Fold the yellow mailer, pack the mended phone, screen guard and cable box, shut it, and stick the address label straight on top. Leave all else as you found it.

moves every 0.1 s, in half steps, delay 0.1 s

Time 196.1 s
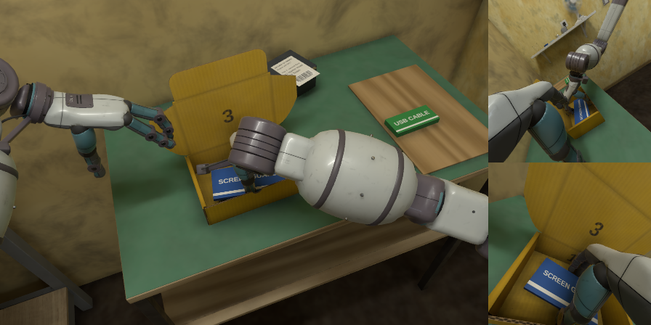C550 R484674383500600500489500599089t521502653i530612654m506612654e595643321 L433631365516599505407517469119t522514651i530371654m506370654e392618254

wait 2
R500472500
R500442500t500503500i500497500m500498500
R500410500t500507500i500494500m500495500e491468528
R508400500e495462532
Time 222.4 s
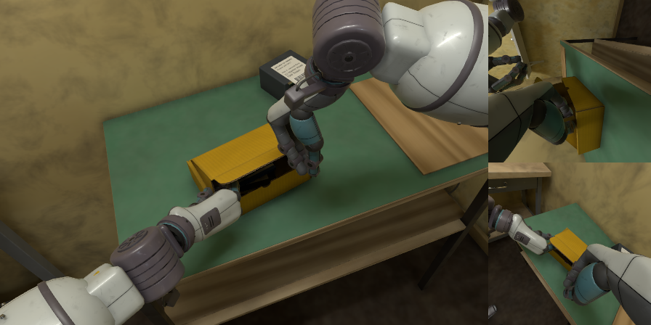C550 R507627349521592467447539575000t521549654i530566655m506570655e620601343 L465659361474549583405502469000t523444649i528428655m506428654e380610225

R423506465490538490500m500495500e425432535
R437514482492530494500t500504499i500497499m500500499e437454522
R452522496494522496500t501505498i500496498m500500499e456472513
R472526511496512500500t501505499e478488505
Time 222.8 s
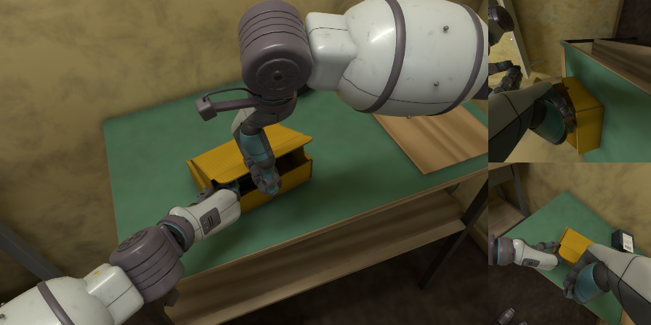C550 R493630344518588457468547582000t521550653i530565655m506567654e606590348 L464659361474549583405502469000t523444649i528428655m506428654e380610225

R487524516
R498514512
hold
Ri500496499
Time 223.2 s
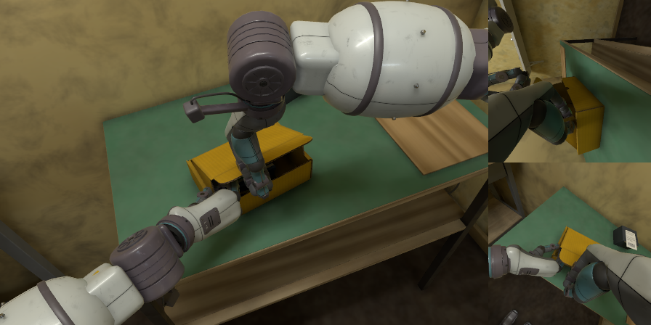C550 R492633347516588456469547582000t521551653i530566655m506567654e605591348 L464659361474549583405502469000t523444649i528428655m506428654e380610225

Lt503482491i502519492m500508496
Ri500497499 Lt502487494i502516494m500506497
R500500500 Lt503483493i501518493m500507497
Lt503480491i499520492m501508496
R500500498 Lt503478489i499522491m501509496
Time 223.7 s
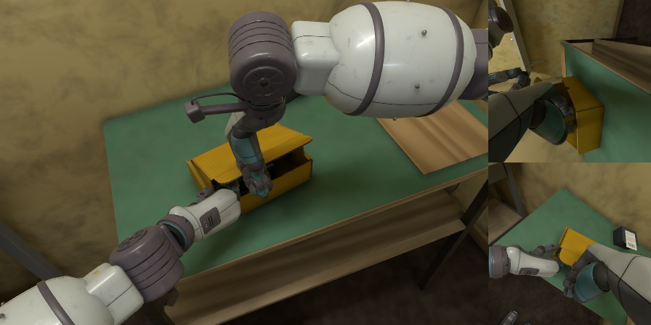C550 R492633346516588456469547583000t521551653i530566655m506567654e605591348 L464659361474549583405502469000t523444649i530428655m506428654e380610225

hold
R500500500
Rt500503498
Lt503480491i499520492m500508496
R498502512500490500500 L508502504500488502500t501491496i499509497m500504498
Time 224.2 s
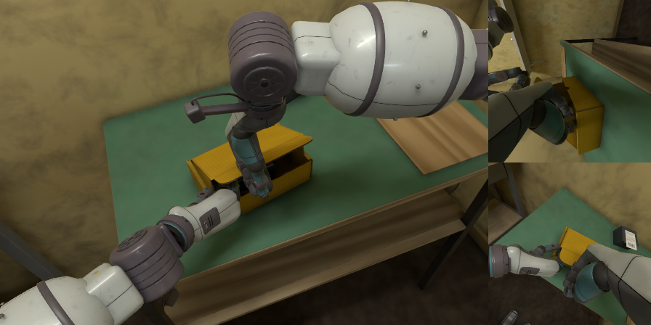C550 R492633346516588456469547583000t521551653i530566655m506567654e605591348 L464659361474549583405502469000t524444649i530428655m506428654e380610225

R493504528500474500500t500503499 L520502509498474504500t500500499i500501500m500501500
R493504530500474500500 L522498507498476502500t500501500i500499500m500499500
L516494499t500499500i501500500m501500500
Rm500502501 L515486480500496500500m500499500
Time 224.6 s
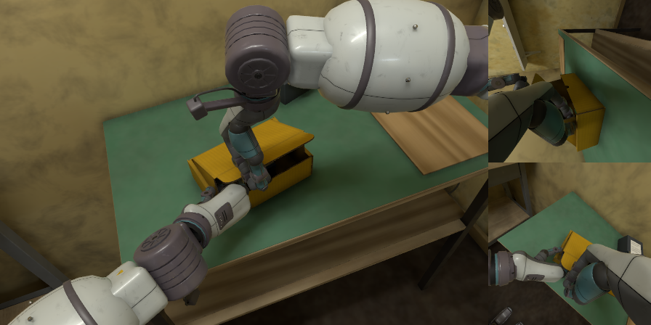C550 R491633351523588459457547577000t521551653i530566655m506565653e604590348 L467658362462550578410500456001t523448650i530427655m506427655e385619228

L521476463t500498499i500499500
L526468453t500501499i500496500m500496500
L528464451t500503500i500498499m500499499
Rt501503499 L504470454t499506501i500496499m500496499
